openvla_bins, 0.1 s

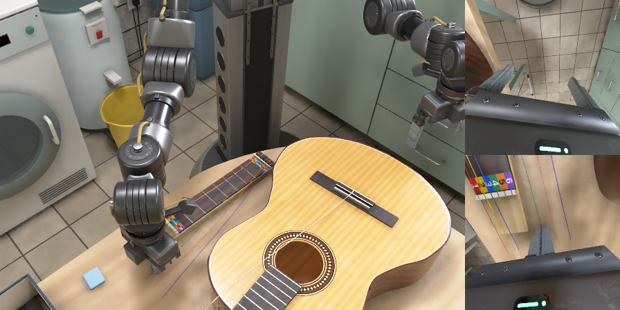R -149 217 911, 1 67 74, 74 49 -46, 1. L 457 -47 1059, 1 68 74, 91 -31 28, 110. Base. Camera 1589, -1 -68 -74

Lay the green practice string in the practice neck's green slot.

128 126 126 128 128 128 0 128 128 128 128 128 128 255 128 128 128
